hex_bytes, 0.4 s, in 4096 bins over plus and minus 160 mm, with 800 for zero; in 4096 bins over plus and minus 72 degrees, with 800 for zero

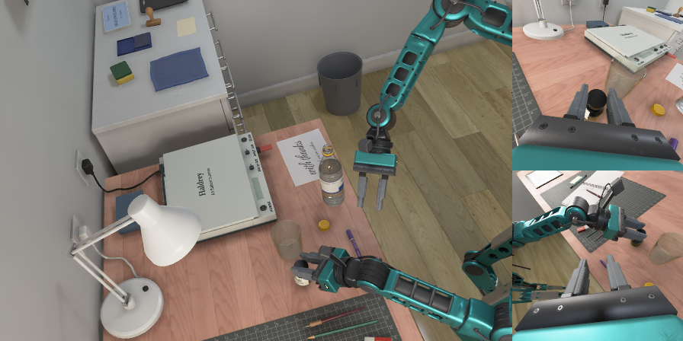R 92 987 779, -25 64 -73, -94 0 33, 34. L -91 1097 699, -77 41 49, 53 0 84, 35. Camera 1919, -14 72 68, 98 19 0

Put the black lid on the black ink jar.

800800800800800800A447DE7FA84280B6F77FBFFF
